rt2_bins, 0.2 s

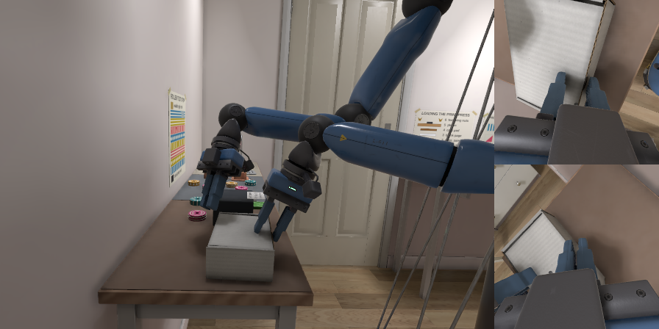R 596 14 890, 15 54 -83, 87 -47 -15, 8. L 467 35 846, 39 2 -92, -92 -4 -39, 32. Base. Camera 485 569 1077, 6 -98 -17, -100 -6 4

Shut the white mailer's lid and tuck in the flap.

0 116 90 138 152 143 94 163 128 128 128 128 128 128 169 128 128 128
